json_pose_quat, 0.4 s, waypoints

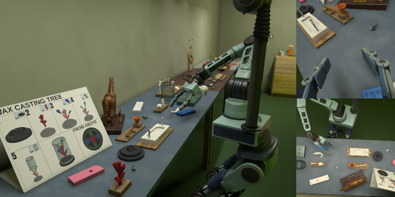R 401 8 93, 23 74 -63, 95 -30 0, 80. Base. Camera -350 1269 554, 59 -76 -27, -79 -61 -1
{"arm": {"position": [0.401, 0.008, 0.093], "rotation": [0.255, -0.728, -0.533, -0.346], "gripper": 0.080}, "base": [0.000, 0.000, 0.000]}

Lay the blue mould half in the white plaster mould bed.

{"arm": {"rotation": [0.255, -0.728, -0.533, -0.347]}, "base": [-0.001, -0.060, 0.001]}
